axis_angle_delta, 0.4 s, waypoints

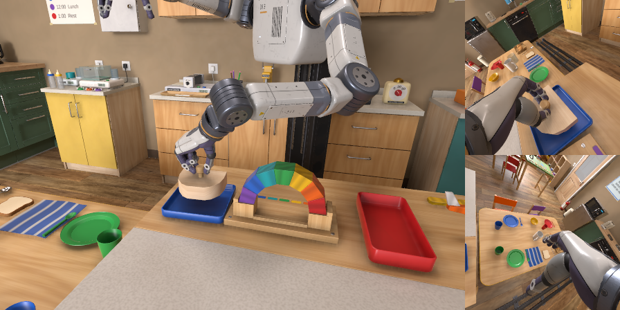R 625 7 458, 0 0 -100, 100 0 0, 96, tips 15 -12 123, 21 106 124, 4 106 125, -13 107 122, -28 104 102. L 569 286 101, -19 -16 -97, -56 83 -2, 16, tips 15 -31 124, 24 -62 125, 6 -62 124, -10 -43 56, -22 -42 51. Base. Camera 846 866 400, -50 -78 -38, -84 54 0

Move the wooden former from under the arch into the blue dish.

right position: 0.0 0.0 0.0
left position: -0.1 -0.1 -2.7; rotation: 0.76 -0.65 0.02 1.6; gripper: 0.0; thumb: 0.3 -2.1 -0.7; index: -0.2 1.2 -0.4; middle: 0.0 0.7 -0.3; ring: 0.0 0.0 0.0; little: 0.1 0.0 0.0
base: 0.0 0.0 0.0
